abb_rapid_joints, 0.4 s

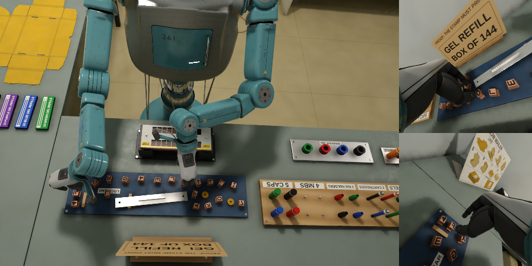R joints 55 7 -18 57 -19 -107 91, 592 -330 77, 0 0 -100, -1 -100 0, 14, tips 15 27 125, 15 67 126, 6 44 74. L joints 56 7 -64 85 12 -94 74, 545 28 78, -1 0 -100, -96 -28 1, 14, tips 15 -26 125, 15 -67 126, 6 -43 74. Torso joints 328. Base. Camera 860 -15 1017, -46 9 -89, 0 100 10
T_ROB_R: MoveAbsJ [55.2,7.4,-18.4,56.5,-18.9,-106.9,91.4], vmax, fine, tool0;
T_ROB_R: g_MoveTo 13.7;
T_ROB_R: Set_thumb [15.2,26.6,124.6];
T_ROB_R: Set_index [15.0,67.0,125.7];
T_ROB_R: Set_middle [6.4,43.7,74.4];
T_ROB_L: MoveAbsJ [56.5,7.0,-63.6,85.0,11.7,-93.9,74.3], vmax, fine, tool0;
T_ROB_L: g_MoveTo 13.9;
T_ROB_L: Set_thumb [15.0,-26.4,124.6];
T_ROB_L: Set_index [14.9,-67.2,125.7];
T_ROB_L: Set_middle [6.4,-43.3,74.4];
Set_torso [327.6];
Set_base [0.0,0.0,0.0];

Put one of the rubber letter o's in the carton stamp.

T_ROB_R: MoveAbsJ [54.5,6.0,-14.4,60.5,-23.5,-108.8,88.1], vmax, fine, tool0;
T_ROB_R: g_MoveTo 14.3;
T_ROB_R: Set_thumb [15.3,26.2,124.8];
T_ROB_R: Set_index [14.7,67.5,125.8];
T_ROB_R: Set_middle [6.3,43.6,74.6];
T_ROB_L: MoveAbsJ [53.2,4.9,-57.4,87.4,6.1,-96.9,69.3], vmax, fine, tool0;
T_ROB_L: g_MoveTo 14.2;
T_ROB_L: Set_thumb [15.2,-26.2,124.8];
T_ROB_L: Set_index [14.7,-67.6,125.8];
T_ROB_L: Set_middle [6.3,-43.2,74.5];
Set_torso [307.9];
